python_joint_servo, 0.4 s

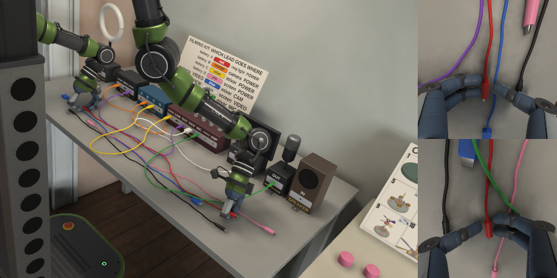R joints 54 11 54 -38 -83 -61, 249 -572 -1, -1 0 -100, 95 30 -1, 16, tips 0 -17 128, 12 16 131, -12 16 130. L joints -15 -16 83 9 -107 14, 238 161 -1, 0 0 -100, -100 1 0, 16, tips 0 16 128, 12 -17 130, -12 -17 130. Torso joints 816. Base. Camera -512 -999 742, 70 51 -50, 66 -73 18
right.servo_j([0.946, 0.198, 0.946, -0.667, -1.442, -1.058])
right.gripper.move(0.016)
right.move_thumb(0.000, -0.017, 0.128)
right.move_index(0.012, 0.016, 0.131)
right.move_middle(-0.012, 0.016, 0.130)
left.servo_j([-0.256, -0.273, 1.453, 0.164, -1.860, 0.239])
left.gripper.move(0.016)
left.move_thumb(0.000, 0.016, 0.128)
left.move_index(0.012, -0.017, 0.130)
left.move_middle(-0.012, -0.017, 0.130)
torso.move(0.816)
base.move(0.000, 0.000, 0.000)

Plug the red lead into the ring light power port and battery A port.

right.servo_j([0.945, 0.199, 0.937, -0.664, -1.435, -1.056])
right.gripper.move(0.006)
right.move_thumb(0.000, -0.013, 0.129)
right.move_index(0.012, 0.010, 0.131)
right.move_middle(-0.012, 0.009, 0.130)
left.servo_j([-0.257, -0.270, 1.442, 0.164, -1.850, 0.239])
left.gripper.move(0.009)
left.move_thumb(0.000, 0.014, 0.127)
left.move_index(0.012, -0.013, 0.129)
left.move_middle(-0.012, -0.013, 0.129)
torso.move(0.815)
